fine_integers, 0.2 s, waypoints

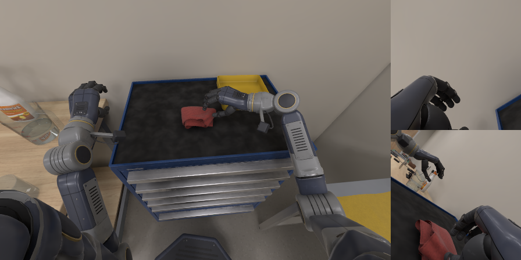R 540 6 261, 19 59 -79, 17 77 61, 29, tips 15 25 124, 21 69 126, 5 69 125, -13 69 122, -29 71 110. L 487 358 319, 79 21 -57, -55 -15 -82, 42, tips 15 -18 124, 21 -76 125, 4 -75 126, -13 -76 122, -28 -78 109. Base. Head 7 50. Camera 110 10 662, 64 8 -77, 12 -99 0
53960,589,26057,3355,28332,9652,2867,1496,2550,12401,2110,6925,12628,452,6908,12543,-1304,6912,12184,-2851,7099,10985,48738,35839,31895,-18091,13852,-7218,4232,1487,-1831,12423,2107,-7582,12535,434,-7545,12564,-1289,-7578,12201,-2794,-7770,10903,0,0,0,1211,8721

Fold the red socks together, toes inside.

53435,-1598,28091,3651,28345,9611,3686,1496,2150,12401,2110,7225,12528,379,7237,12478,-1252,7149,12190,-2751,7399,10885,48733,35808,31915,-18084,13851,-7213,4259,1501,-1863,12425,2103,-7552,12534,436,-7508,12558,-1286,-7550,12200,-2786,-7711,10900,-6,-6,-1,1211,8716
